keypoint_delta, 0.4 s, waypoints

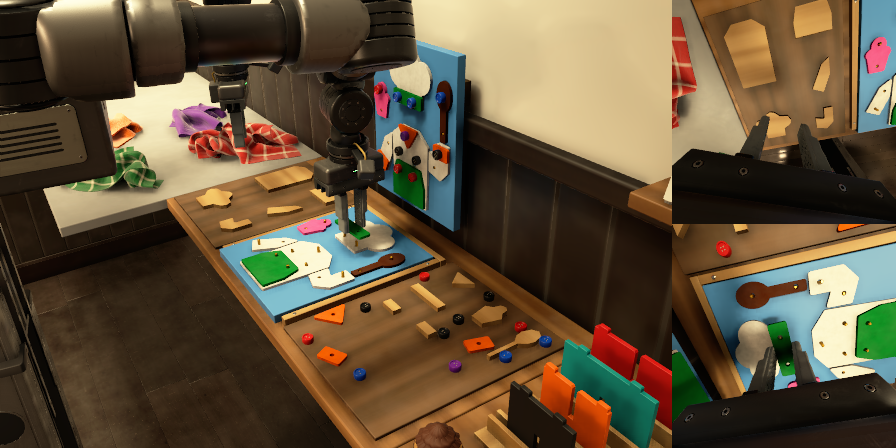R -6 539 991, 0 100 -1, -85 -1 -52, 23. L -220 459 1226, 0 100 0, 6 0 -100, 41. Base. Camera 607, -3 48 88, 100 6 0

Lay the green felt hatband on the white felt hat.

R495518517483499489521500514 L500500499 B500500500
